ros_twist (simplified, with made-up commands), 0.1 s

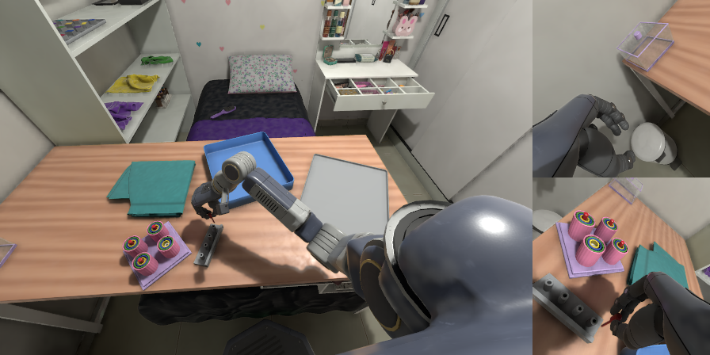R 500 -28 83, -1 0 -100, 50 87 0, 3, tips 15 36 124, 24 55 126, 6 53 125, -10 40 59, -21 41 54. L 342 495 166, 0 0 -100, -61 -80 0, 29, tips 14 -25 124, 24 -69 125, 6 -69 125, -10 -40 66, -21 -39 60. Base. Head -26 49. Camera 103 -33 664, 59 -29 -75, -44 -90 0

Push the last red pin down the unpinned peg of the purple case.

right_twist: {linear: {x: -0.007, y: 0.015, z: 0.184}, angular: {x: 0.00, y: 0.00, z: 0.00}}
right_gripper: {position: 0.000}
right_thumb: {thumb_x: 0.000, thumb_y: 0.000, thumb_z: 0.000}
right_index: {index_x: 0.000, index_y: 0.000, index_z: 0.000}
right_middle: {middle_x: 0.000, middle_y: 0.000, middle_z: 0.000}
right_ring: {ring_x: 0.000, ring_y: 0.000, ring_z: 0.000}
right_little: {little_x: 0.000, little_y: 0.000, little_z: 0.000}
left_twist: {linear: {x: 0.000, y: 0.000, z: 0.000}, angular: {x: 0.00, y: 0.00, z: 0.00}}
left_gripper: {position: 0.029}
left_thumb: {thumb_x: 0.000, thumb_y: 0.000, thumb_z: 0.000}
left_index: {index_x: 0.000, index_y: 0.000, index_z: 0.000}
left_middle: {middle_x: 0.000, middle_y: 0.000, middle_z: 0.000}
left_ring: {ring_x: 0.000, ring_y: 0.000, ring_z: 0.000}
left_little: {little_x: 0.000, little_y: 0.000, little_z: 0.000}
cmd_vel: {linear: {x: 0.000, y: 0.000}, angular: {z: 0.00}}
head: {pan: 0.00, tilt: 0.00}
